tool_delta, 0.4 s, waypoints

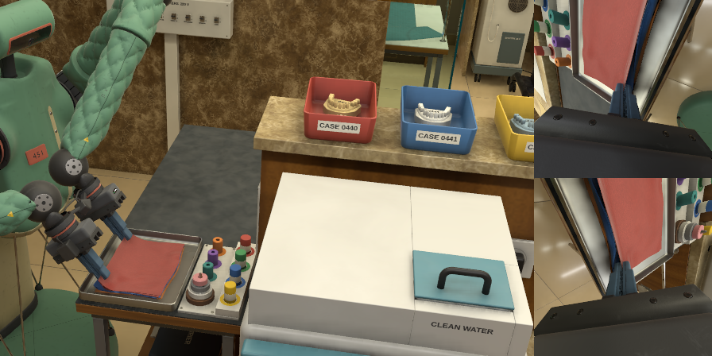R -320 961 1262, 58 81 -9, 80 -59 -13, 2. L -296 962 1413, 58 81 -9, -80 59 13, 2. Base. Camera 998, 2 49 87, 100 -4 0

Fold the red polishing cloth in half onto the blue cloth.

R499500499499499500510 L500500499500500500515 B500500500
